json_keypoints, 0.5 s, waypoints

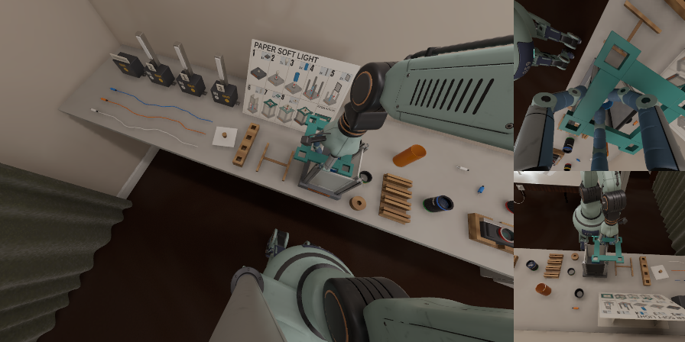R 306 126 245, 0 1 -100, 100 2 0, 31, tips 0 -29 147, 18 11 145, -17 11 144. Base. Camera 24 231 702, 34 13 -93, 37 -93 0
{"arm": {"points": [305.4, 125.6, 365.1, 280.4, 125.7, 245.0, 331.5, 127.0, 245.2], "thumb": [0.0, -29.3, 146.8], "index": [17.6, 11.1, 144.7], "middle": [-17.4, 11.1, 144.4]}, "base": [0.0, 0.0, 0.000]}

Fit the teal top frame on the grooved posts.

{"arm": {"points": [308.2, 63.1, 353.0, 291.0, 62.5, 232.9, 326.8, 63.3, 233.1], "thumb": [0.0, -12.5, 141.6], "index": [15.3, -0.1, 140.9], "middle": [-16.2, 0.8, 141.5]}}
